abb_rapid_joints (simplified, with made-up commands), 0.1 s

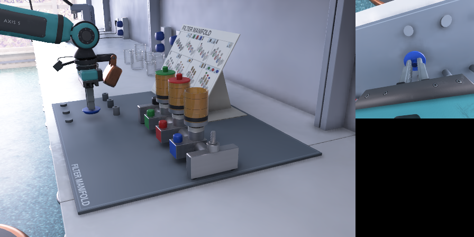R joints -6 -11 116 0 76 5, 531 53 55, 0 0 -100, -2 100 0, 15. Base. Camera 410 -1029 391, 34 87 -35, 93 -37 -2
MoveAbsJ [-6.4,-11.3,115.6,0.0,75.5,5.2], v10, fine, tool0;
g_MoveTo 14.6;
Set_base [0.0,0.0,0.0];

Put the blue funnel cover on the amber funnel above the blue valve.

MoveAbsJ [-2.6,-10.6,110.5,0.0,80.0,1.5], v300, fine, tool0;
g_MoveTo 7.7;
